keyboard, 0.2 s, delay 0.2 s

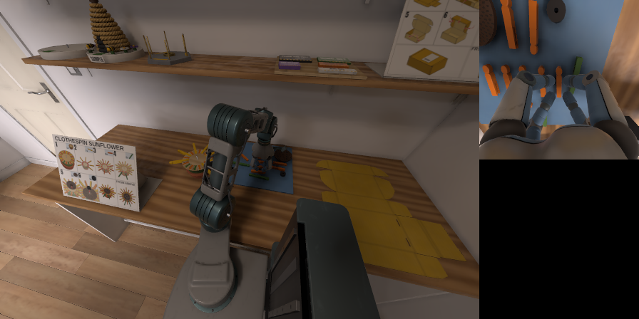R 111 615 585, -1 100 -1, -82 -1 -57, 28, tips 0 -24 158, 24 0 158, 0 23 157, -24 0 157. Base. Head -78 44. Camera 676, 0 69 72, 100 0 0

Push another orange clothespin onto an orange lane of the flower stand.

-
